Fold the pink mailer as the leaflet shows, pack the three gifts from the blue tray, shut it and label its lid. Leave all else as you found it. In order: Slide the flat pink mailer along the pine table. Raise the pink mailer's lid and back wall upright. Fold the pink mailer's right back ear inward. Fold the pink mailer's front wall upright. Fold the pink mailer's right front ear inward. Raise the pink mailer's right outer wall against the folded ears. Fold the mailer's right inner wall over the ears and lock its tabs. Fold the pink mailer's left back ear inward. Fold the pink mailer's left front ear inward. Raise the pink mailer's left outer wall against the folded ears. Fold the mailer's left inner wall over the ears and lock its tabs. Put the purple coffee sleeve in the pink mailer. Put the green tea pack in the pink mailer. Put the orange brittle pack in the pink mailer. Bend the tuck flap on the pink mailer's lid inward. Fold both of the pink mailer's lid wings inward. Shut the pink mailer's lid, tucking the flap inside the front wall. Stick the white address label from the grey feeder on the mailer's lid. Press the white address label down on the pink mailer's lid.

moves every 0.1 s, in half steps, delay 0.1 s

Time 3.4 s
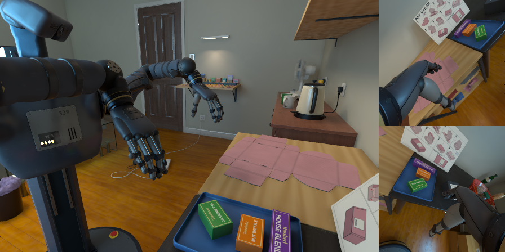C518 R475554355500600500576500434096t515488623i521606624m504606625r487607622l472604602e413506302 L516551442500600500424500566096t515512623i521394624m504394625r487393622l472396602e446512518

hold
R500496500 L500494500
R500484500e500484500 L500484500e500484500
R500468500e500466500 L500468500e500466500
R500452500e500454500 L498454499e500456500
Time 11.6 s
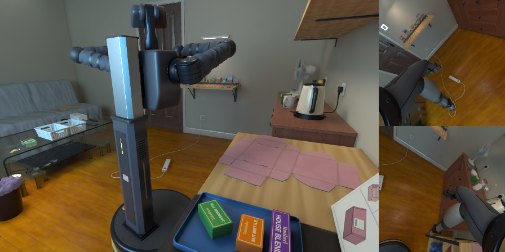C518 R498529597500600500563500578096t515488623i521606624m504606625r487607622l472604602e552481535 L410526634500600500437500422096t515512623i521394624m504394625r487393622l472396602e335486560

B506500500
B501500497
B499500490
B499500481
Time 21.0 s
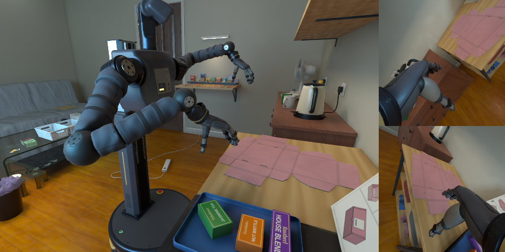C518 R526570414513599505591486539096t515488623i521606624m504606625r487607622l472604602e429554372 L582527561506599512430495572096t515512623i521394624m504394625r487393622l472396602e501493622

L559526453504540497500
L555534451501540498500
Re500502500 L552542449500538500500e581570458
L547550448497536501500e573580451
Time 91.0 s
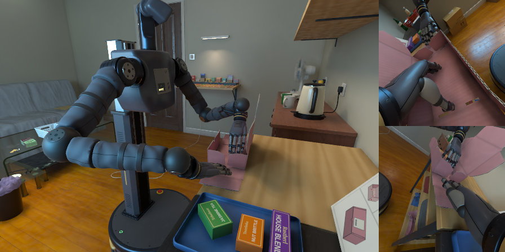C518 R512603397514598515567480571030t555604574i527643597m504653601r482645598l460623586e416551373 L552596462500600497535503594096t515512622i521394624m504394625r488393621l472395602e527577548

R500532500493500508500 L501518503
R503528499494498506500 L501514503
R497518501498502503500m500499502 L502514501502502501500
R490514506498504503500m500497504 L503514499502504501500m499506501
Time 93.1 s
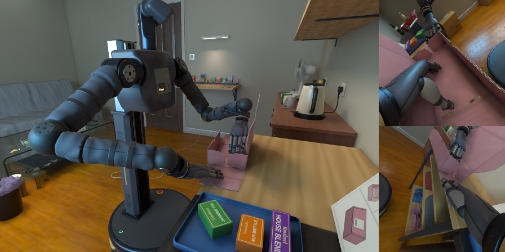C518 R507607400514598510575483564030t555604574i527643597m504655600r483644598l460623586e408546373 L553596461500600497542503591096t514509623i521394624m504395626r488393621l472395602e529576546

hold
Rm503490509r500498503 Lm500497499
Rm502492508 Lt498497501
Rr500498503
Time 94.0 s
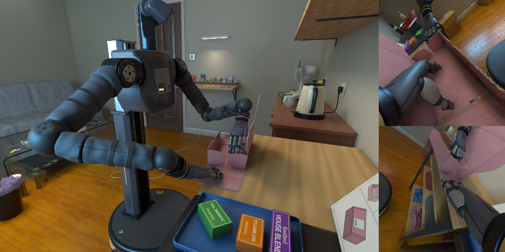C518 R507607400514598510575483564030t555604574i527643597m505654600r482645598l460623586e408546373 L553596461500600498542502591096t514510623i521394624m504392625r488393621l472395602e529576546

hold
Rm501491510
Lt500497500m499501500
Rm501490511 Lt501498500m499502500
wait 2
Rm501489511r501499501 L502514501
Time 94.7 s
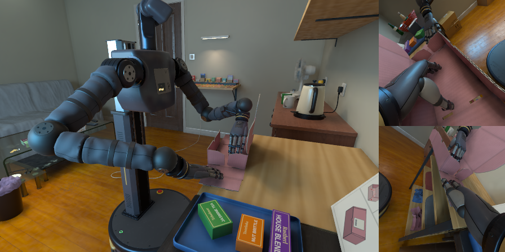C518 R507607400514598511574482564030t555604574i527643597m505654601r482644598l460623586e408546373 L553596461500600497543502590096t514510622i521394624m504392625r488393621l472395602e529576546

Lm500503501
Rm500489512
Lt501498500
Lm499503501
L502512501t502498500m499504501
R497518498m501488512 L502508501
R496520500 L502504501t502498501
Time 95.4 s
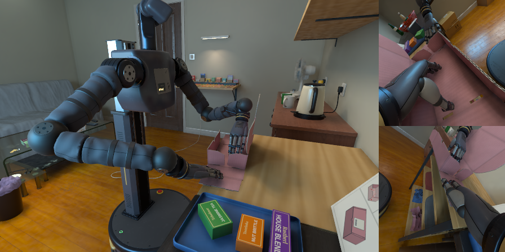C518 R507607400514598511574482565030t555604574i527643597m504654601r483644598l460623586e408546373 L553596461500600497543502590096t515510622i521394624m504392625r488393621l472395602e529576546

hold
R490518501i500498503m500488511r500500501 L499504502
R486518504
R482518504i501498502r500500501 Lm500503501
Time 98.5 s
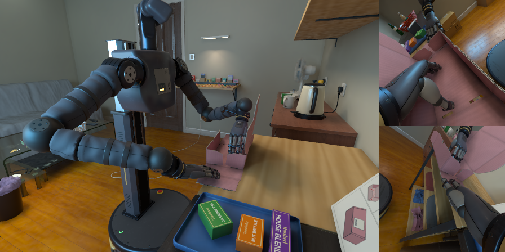C518 R504608401515598511575481563031t555604574i527645594m504655600r482645597l460623586e405544373 L553596461500600497543502590096t516509622i521394624m504394625r488393621l472395602e529576546

Rm508479518r500499500
hold
Ri500499501m508479519r500500501
Rr500500501 Lm500500501
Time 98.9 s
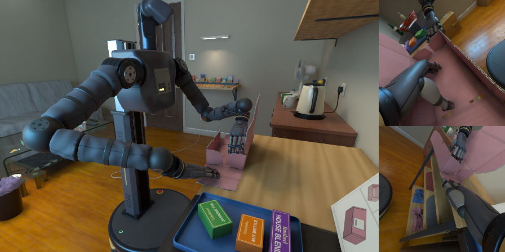C518 R504608401515598511575481563030t555604574i527644596m504654601r482645597l460623586e405544373 L553596461500600497543502590096t516509622i521394624m504393625r488393621l472395602e529576546

Rm508478519
Ri500499500m508479518
Ri500500499
Ri500499500m508478518
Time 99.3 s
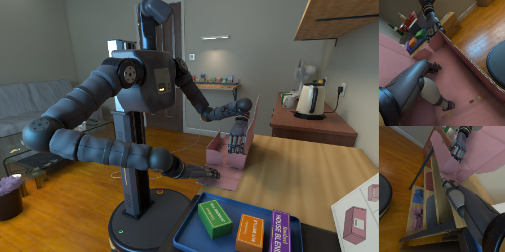C518 R504608401515598511575481563030t555604574i527643596m504654601r482645597l460623586e405544373 L552596461500600497543503590096t516509622i521394624m504394626r488393621l472395602e529576546

hold
Ri500500501
Ri500500501m508478519 Lt501499500m500500499
hold
hold
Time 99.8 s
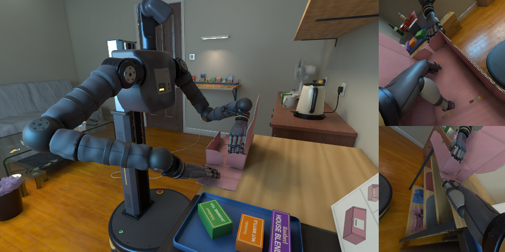C518 R504608401515598511575481563030t555604574i527644597m504654601r482645597l460623586e405544373 L552596461500600497543503590096t516509622i521394624m504394625r488393621l472395602e529576546

Rm508477519
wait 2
Lm500500501
Rm508477519
hold
Lt500499500
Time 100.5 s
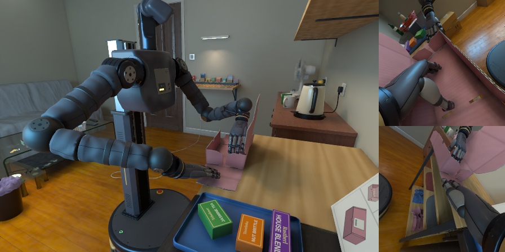C518 R504608401515598511575481563030t555604574i527643597m504654601r482645597l460623586e405544373 L552596461500600497543503590096t516509622i521394624m504394626r488393621l472395602e529576546

hold
Rm508476519
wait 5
Rm508477519
R488512500 Lm500500499
R488484500 L500498500
R483462502498496508500 L500492500502498501500
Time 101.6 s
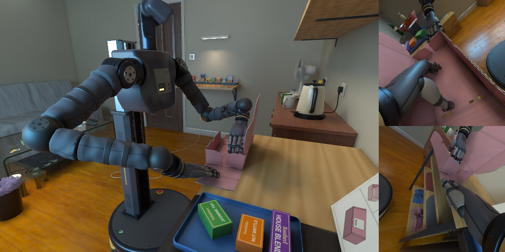C518 R504607401515598511575481564028t555604574i527643597m507651604r482645598l460623586e405544373 L552596461499600497543503590096t516508622i521394624m504394625r488393621l472395602e529576546

R468482512509500496500m504480515e475448488 L499492502500490500500t500501501
R452514521521506482500m504493505 L499498502500482500500t499504501m500500501
R442536530528510474500m502500500 L498504503500484500500
R438548537530510471500m497500499 L499506502
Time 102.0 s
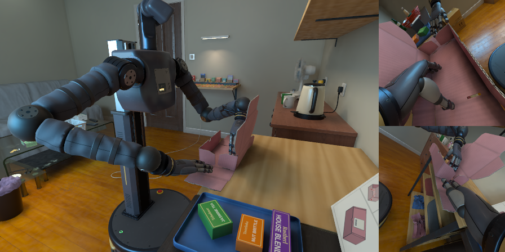C518 R497604405523595521574469559020t555604574i527643597m514634619r482645598l460623586e399535371 L552596462499600498535502594096t515511623i521394624m504393625r488393621l472395602e528576547

R435554542529512468500m495502499 L502508501
R450566541523524476500m496503498 L502514501
R475580536517536486500m499502499 L500522500
R512566527511532497500m499498502e494560577 L502522501
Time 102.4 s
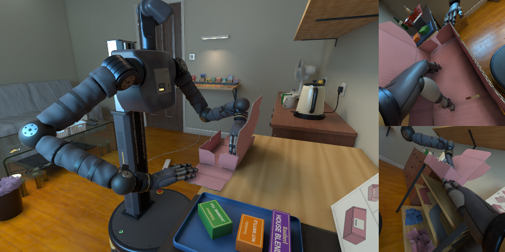C518 R487615413546582534573444540027t555604574i527643597m506649607r482645598l460623585e382552395 L552596462500600497533503594096t515513623i521394624m504393625r488393621l472395602e527577548

R541544521506520506500m499495505e521538521 Lm499500500
R549518514503510511500m497495505e528514479 L503528499l499500500
R545498509501502514500l500494507e525492452 Lm500500501
R531480494494488515500m496495505r499497504l499493508e525464415 Lt501498501m500500502
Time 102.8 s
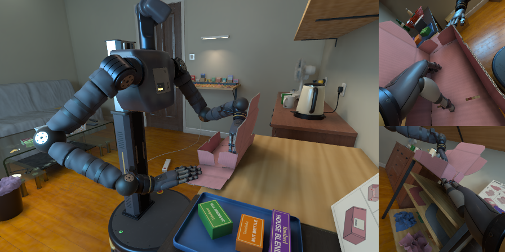C518 R493618417554579529575439527029t555604574i527643597m508652604r483646596l461627580e381561407 L552596461501600495533505594096t514514622i521394624m503394624r488393621l472396602e527577548

R520466481487476515500m496496504r499497503l499494507e532442390 L503524502505500503500t502497501
R522454469483460514500m496498502r500499501 L502520501m500500502
R529446461482450511500m498502498r500501499l500500501 Lt501497501
R544440454488446509500m501505495l500502498 Lt501497501
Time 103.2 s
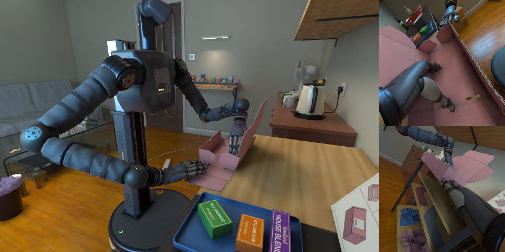C518 R498610413542586530570448549027t555604574i527643597m503648607r482644599l460621587e388552389 L552596461500600496533504594096t515513622i521394624m505394625r488393621l472397603e527577548

R560434454494448506500e596514451
R569430458495452504500m501503497e605536472 Lt501497501
R574430470495456504500 Lt501496501
R575430485495460504500 Lt502496501
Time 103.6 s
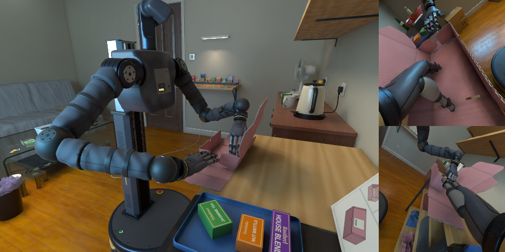C518 R509596404526589537549455574029t555604574i527643597m504653602r482645598l460623585e408552376 L552596461500600496533504594096t515513622i521394624m505394626r488393621l472397603e527577548

R574432498496464503500 Lt503496501
R551454503497476501500 Lt502496501
R522480501 Lt501496501m498500500
Lt500497501
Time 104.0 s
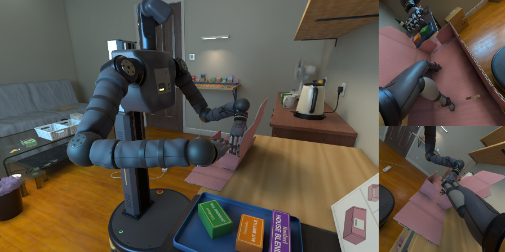C518 R521584404515591539533458584030t555604574i527643597m504654602r482645598l460623585e431555373 L552597461500600495533505594096t516512622i521394624m505393625r488393621l472397603e527577548

L499520502t502498501
Lt500499500m498500501
hold
Rt504498501i499498502m500499500 Lt503499500
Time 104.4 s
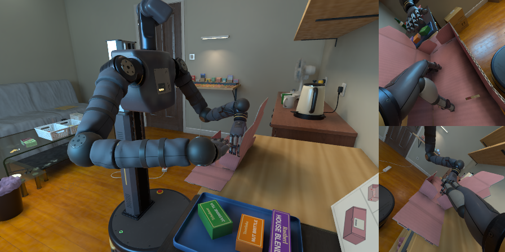C518 R521584404516591539533457584030t555604574i527643597m504654602r482645598l460623585e432555373 L552597461500600496534504594096t515513621i521394624m504393625r488393621l472397603e527577548

Rt520479513i498490511m500492507r501497503 Lt502498501
Rt520450531i496480518m500480515r502488511l502497504 Lt503498501
R503502499t496422545i496472521m500466519r503481516l506491510 Lt502497501
Rt452411537i496473516m500468515r504475517l510485514 Lt501497501
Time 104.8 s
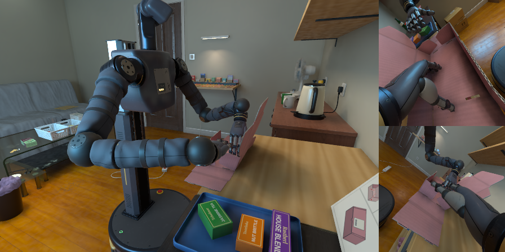C518 R521584404516590540533457584048t576571597i524628612m504639614r484637605l461621588e431555373 L552597461500600496534504594096t515514621i521394624m504394625r488393621l472397603e527577548

Rt442432518i498483509m500478508r503477512l508489510 Lt504497501
Rm500487502r502482507l505494505 Lt503497502
Rt483484497i500497501m500493501l503495504 Lt499496502m498500502
Rt493494498 Lt503496502
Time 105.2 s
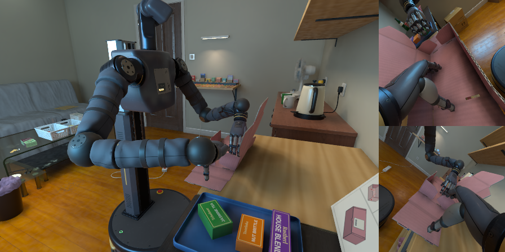C518 R521584404516590539533457584096t519491624i521606624m504608625r487609621l470608600e432555373 L552597461500600496534504594096t515514622i521394624m504393625r488393621l472397603e527577548

Rt497498499m500499500 Lt502496501
Lt504496501
Lt504496501
Lt503496501m498501500
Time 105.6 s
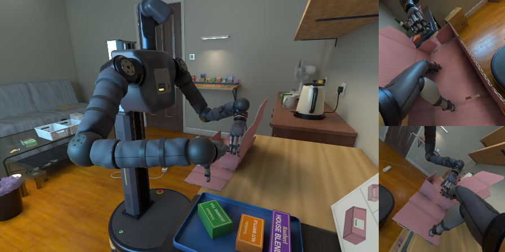C518 R521584404516590539533457584096t515488623i521603625m504606625r487607621l472605602e432555373 L552596462500600496534504594096t516513622i521394624m504393626r488393621l472397603e527577548

Lt503496501
hold
Lt503495501
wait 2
Lm498502501
Lt503495501m498503501
Lt503494501
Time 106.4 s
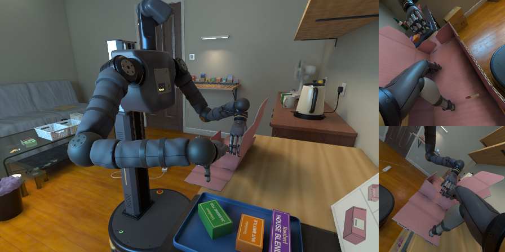C518 R521584404516590539533457584096t515488623i521603625m504606625r487607621l472605602e432555373 L552596462500600497534503594096t516512622i521394624m504392625r488393621l472397603e527577548

hold
Lt503493502
Lt503492502m498504501
hold
Lt503493501
Lt503494501m498504502
Lt503495501
Lt503496500
hold
Lm498505501
hold
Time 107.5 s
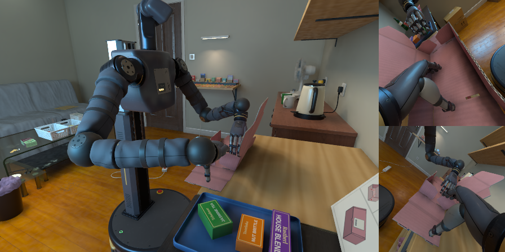C518 R521584404516590539533457584096t515488623i521603625m504606625r487607621l472605602e432555373 L552596462500600496534503594096t516513622i521394624m504393625r488393621l472397603e527577548

hold
hold
hold
Lm498506502
hold
hold
Lt502496501
hold
hold
hold
hold
Lm499506501
hold
Lt501496501
hold
Lm499506502
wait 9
Lt500495501
hold
hold
hold
hold
hold
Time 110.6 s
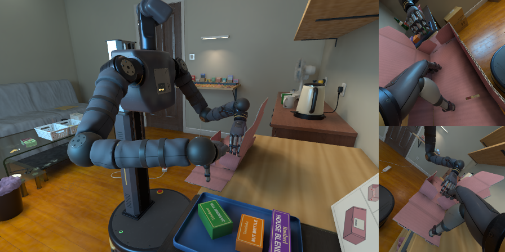C518 R521584404516590540533457584096t515488623i521604625m504606625r487607621l472605602e432555373 L552596461500600497534503594096t516513622i521394624m504393625r488393621l472397603e527577548

hold
hold
hold
Lm500506501
hold
hold
hold
Lt499495501
hold
hold
hold
hold
Lm499507502
hold
hold
hold
hold
Lt499495501
hold
hold
hold
Lt498495501
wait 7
Lm500507502
hold
hold
hold
Lt498495501
hold
hold
hold
Lt497495500
hold
Lt497495501
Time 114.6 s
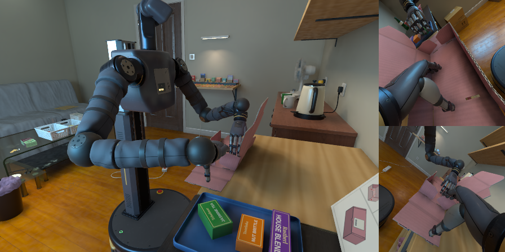C518 R521584404516590540533457584096t515488623i521604625m504606625r487607621l472605602e432555373 L552596461500600496533504594096t516513622i521394624m504393625r488393621l472397603e527577548

Lt497495501m500507501
hold
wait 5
Rt507503501i500505498m500501500
Rt535525501i501511495m500509499r500503499
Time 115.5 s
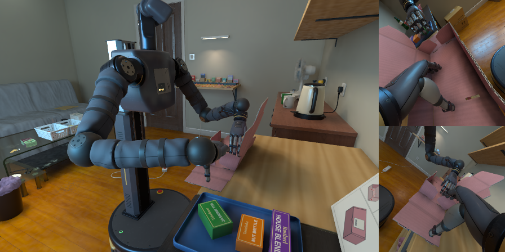C518 R521584404516590540533457584096t516488623i521604625m504606625r487607621l472605602e432555373 L552596461500600497533503594096t515513622i521394624m504393625r488393621l472397603e527577548

Rt557555488i503527485m500523495r499512495l497504497
Rt550581468i505535475m500538483r497528485l493509493 Lt496495501
Rt511587454i505528477m500534480r496531480l490514488
Rt484562464i503516484m500520484r497517488l491514487 Lm500507502
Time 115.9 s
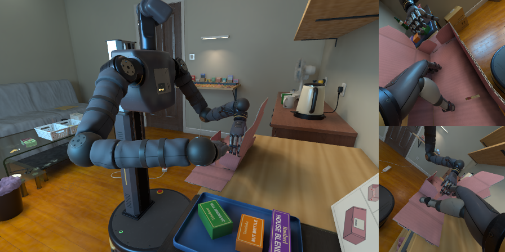C518 R521584404516590540533457584066t580555603i525634607m504639615r485629611l467611597e432555373 L552596461500600497533503594096t515513622i521394624m504394625r488393621l472397603e527577548

Ri501506493m500509492r498510491
Rt488510495r499505495
Rt493504499l499502497
Ri500503496m500501499
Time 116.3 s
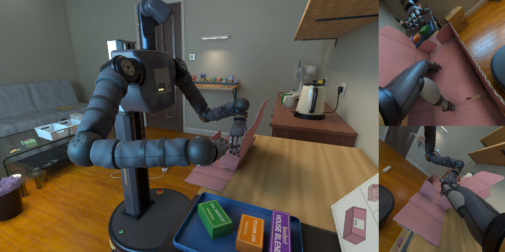C518 R521584404516590540533457584031t559601576i526640601m504654602r483644599l460622586e432555373 L552596461500600496533503594096t515513622i521394624m504394625r488393621l472397603e527577548

Rm500502498
Rt499501499i501503496
Rt499501498
R501502498499500502500l500502498
R486510481495510502500 L501508503
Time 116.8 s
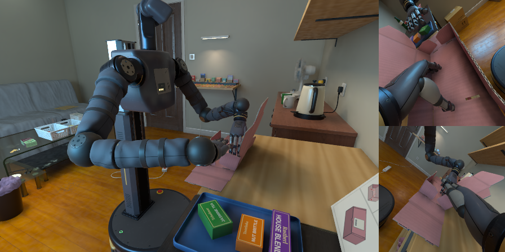C518 R521584404516591539533457584029t555604575i527641601m504654601r483645598l460622587e432555373 L552596461500600496533503594096t515513622i521394624m504394625r488393621l472397603e527577548

R468520459492520502500 L501494503
R460526452490524501500i500503496l500501498 L499488502
R465528460490522501500 L495486502t501501501m500502501
R480526475491516500500l500500499 L489492499500506500500t503503501m500496499
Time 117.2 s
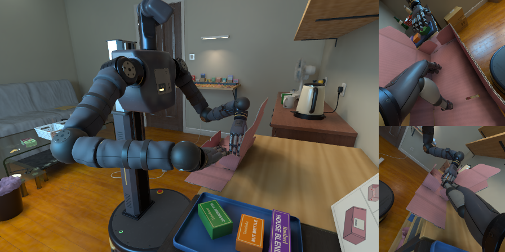C518 R515589396520593531545463581029t555604574i527641601m504654601r483645598l460623585e422551372 L552595462499600497533503594096t512508623i521394624m504400627r488393621l472397603e528577548

R494526485493508501500l500499501 L486498492500512500500t503503500m500494498
R505526491496504500500 L485502487500514500500
R512526491496504500500 L485504487500514500500
R521528491496504500500 L489508491500510500500
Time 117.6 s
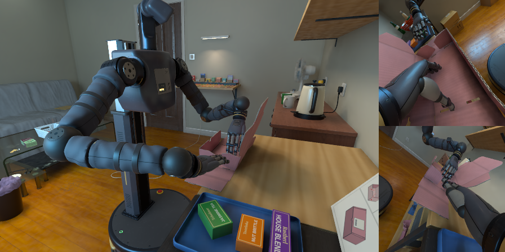C518 R514594392521594526550467580029t555604574i526641600m504654601r483645598l460623585e417550372 L549594460499600497541503591096t515512623i521394624m504394625r488393621l472397603e528576546

R529532489496502500500 L495512497
R530530492496502500500 L500520500
R524522493497502498500 L502526501e487508499
R515512494 L501520503
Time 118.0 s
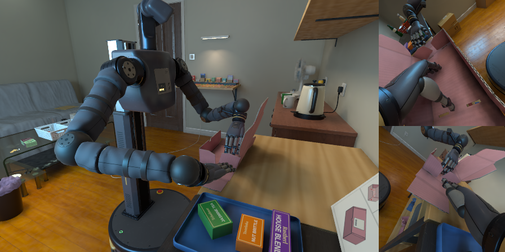C518 R519600390522595523552469580029t555604574i526641600m504654601r483645598l460623585e422554374 L548596459499600497543503590096t515513623i521394624m504394625r488393621l472397603e528577546

L501520503
hold
L501520503m500499501
hold
Lt501498501m499499502
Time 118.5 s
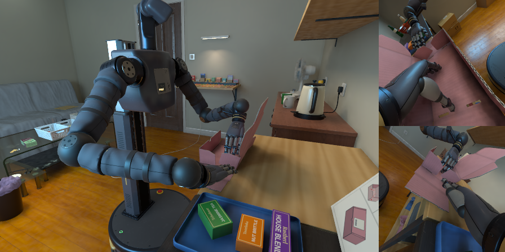C518 R520601390523595522552469580029t555604574i526641600m504654601r483645598l460623585e424555374 L548597459500600496543503590096t515513622i521394624m504394624r488393621l472397603e527577545

hold
R503500499
Lt501497500
Lt501497501
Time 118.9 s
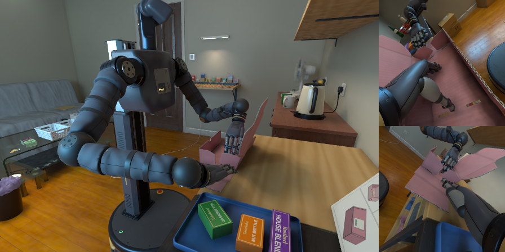C518 R520601390523595522552469580029t555604574i526641600m504654601r483645598l460623585e424555374 L548596459500600496543504590096t515513623i521394624m504394625r488393621l472397603e527577545

Lm499498501
Lt501496501
Lt501496501
hold
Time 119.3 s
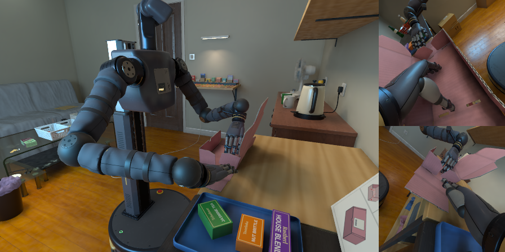C518 R520601390523595522552469580029t555604574i526641600m504654601r483645598l460623585e424555374 L548596459500600496543504590096t515513622i521394624m504394626r488393621l472397603e527577545

hold
Lt501495502
hold
Lm499498500
hold
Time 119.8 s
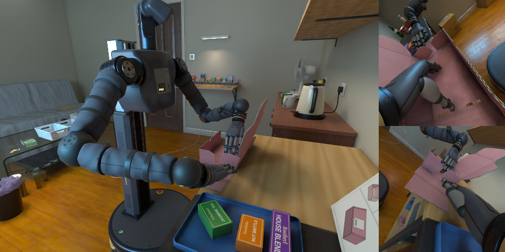C518 R520601390523595522552469580029t555604574i526641600m504654601r483645598l460623585e424555374 L548596459499600496543504590096t515513623i521394624m504394626r488393621l472397603e527577545

R507504499
R538516498498494499500
R570528498498490499500 Lt502495501
R586524493504496505500
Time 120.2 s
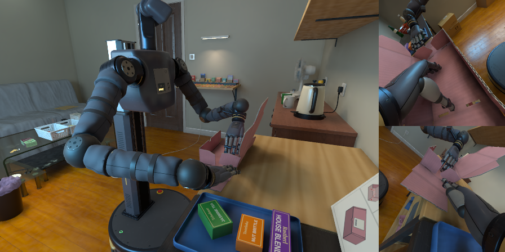C518 R525603390523595522549469581029t555604574i526641600m504654601r483645598l460623585e427557375 L548596459500600496543504590096t514513623i521394624m504394625r488393621l472397603e527577545

R583514491509502512500
R567500512509500517500 Lt502495502
R547488538505494519500
R519476545498488520500e541484496
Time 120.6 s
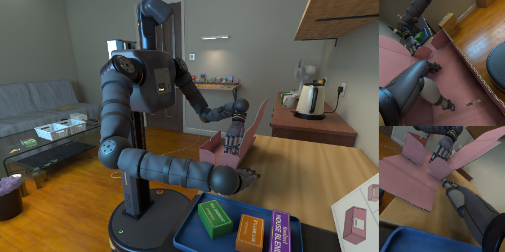C518 R540605392514595528551469580029t555604574i526641600m504654601r483645598l460623585e448560378 L548596459500600496544504590096t515513623i521394624m504394625r488393621l472397603e527577545

R497468537493486517500 Lt501495502
R484466528493486512500
R483472518495490509500
R492496489497500498500
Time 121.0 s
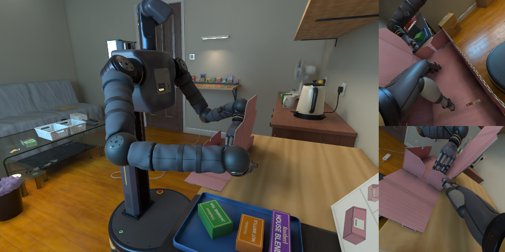C518 R539598399501597525546478586029t555604574i525641601m504654601r483645598l460623585e454557377 L548596459500600496544504590096t515513623i521394624m504393625r488393621l472397603e527577545

R497518457499510486500i502503495
R472524439504516481500
R442518440504518481500
R417514465506518485500i500502497 Lm499499501
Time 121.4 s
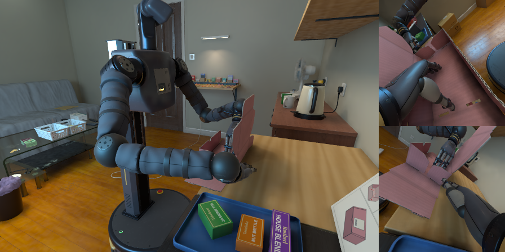C518 R535600391511596524550473582029t555604574i527641600m504654601r483645598l460623585e447557376 L548596459500600496544503590096t515512623i521394624m504393625r488393621l472397603e527577545

R405512493509520489500e371482492
R402512516511522492500e366464494 Lt502494502
R400510531510522494500e370452498
R407510540508520493500
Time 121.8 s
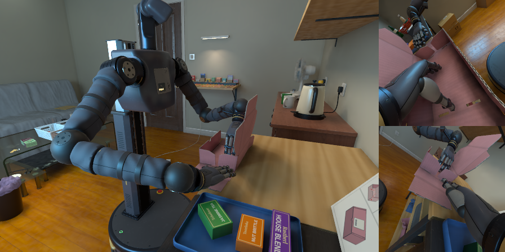C518 R515602390523593527560464572029t555604574i526641601m504654601r483645598l460623585e420553373 L548596459500600496544504590096t515512623i521394624m504394625r488393621l472397603e527577545

R417510543508520493500
R423514544510520494500
R423520548510520494500
R420526554513522493500
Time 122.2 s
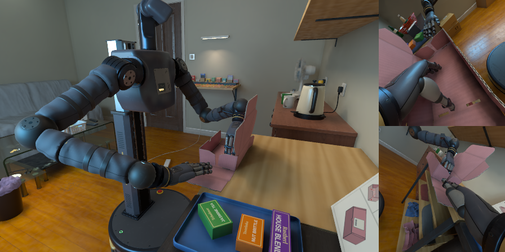C518 R497604399533590528567457560029t555604574i526641601m504654601r483645598l460623585e397543377 L548596459500600496544504590096t515512623i521394624m504393625r488393621l472397603e527577545

R417530559514522492500
R420540570514524492500
R430550580516524493500
R460564560515526494500
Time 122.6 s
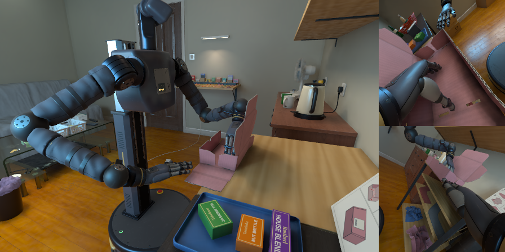C518 R480610413544585530573447543029t555604574i526641601m504654601r483645598l460623585e377546395 L548596459500600496544504590096t515512623i521394624m504393625r488393621l472397603e527577545

R495572529513526498500
R531552506509520500500e520548534
R554522498506512501500e530534492
R558500498503506502500
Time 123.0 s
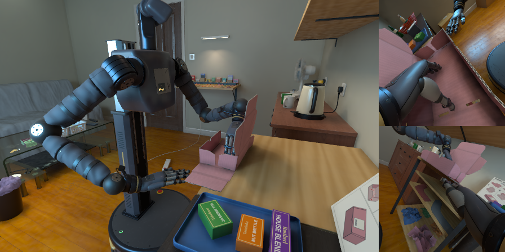C518 R481622419551581529578442526029t555604574i526641601m504654601r483645598l460623585e374556414 L548596459500600496544504590096t515512623i521394624m504393625r488393621l472397603e527577545

R548490500501502503500
R530468492494494503500
R512448482488486505500m501500500 Lt502495501m499500500
R511438472483474506500m501500500
